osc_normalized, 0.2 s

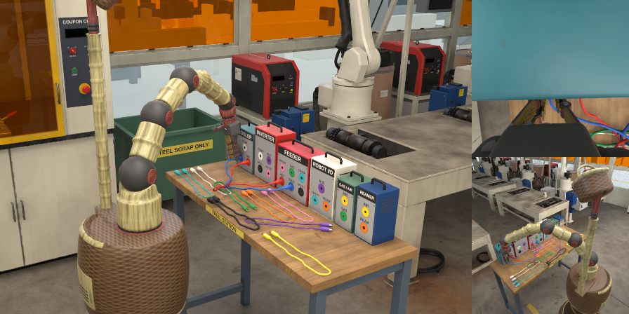R 679 420 66, 19 0 -98, 1 -100 0, 14. Base. Camera -619 -1742 958, 49 81 -34, 86 -51 1

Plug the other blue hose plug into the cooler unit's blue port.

[-0.030, -0.012, -0.022, -0.012, 0.034, 0.003, 0.59, 0.003, 0.001, -0.001]
